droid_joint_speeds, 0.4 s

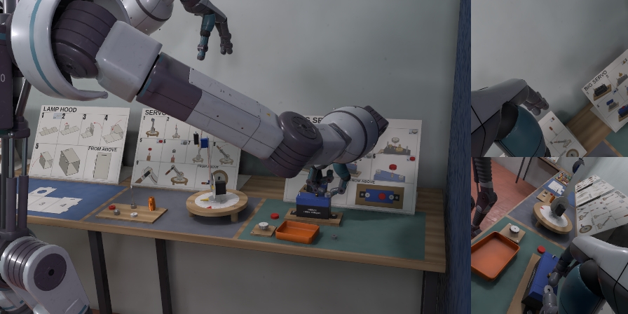R joints 53 41 -34 55 88 -92 -99, 696 -438 83, -1 -1 -100, -12 99 0, 4, tips 25 40 133, 27 73 135, 9 56 79. L joints 85 15 -58 110 43 -113 69, 638 -93 513, 0 0 -100, -100 0 0, 119, tips 21 14 152, 30 -130 154, 6 -130 154. Torso joints 553. Base. Camera -727 -1016 704, 80 51 -31, 52 -85 -5

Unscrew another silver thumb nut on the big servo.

[-0.63, 0.24, 0.38, 0.81, -0.40, 1.09, 1.94, 0.91, 0.000, -0.010, 0.000, 0.001, 0.012, 0.000, 0.000, -0.001, 0.008, 0.00, 0.01, 0.00, -0.01, 0.00, 0.01, -0.01, 0.00, 0.000, 0.000, 0.000, 0.000, 0.000, 0.000, 0.000, 0.000, 0.000, -0.001, 0.000, 0.000, 0.000]
